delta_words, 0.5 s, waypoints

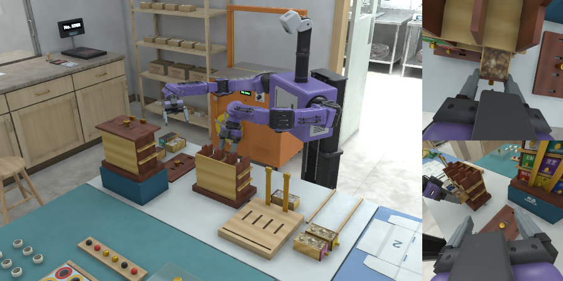R -195 779 1802, 19 49 -85, -98 0 -21, 94. L 42 882 1641, -26 91 -34, -79 1 61, 56. Base. Camera 1009, -1 44 90, 100 3 0

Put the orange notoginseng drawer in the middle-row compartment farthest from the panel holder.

R right 0 open 1 L left 22 down 1 near 29 tipaway 0 open 15 B500500500
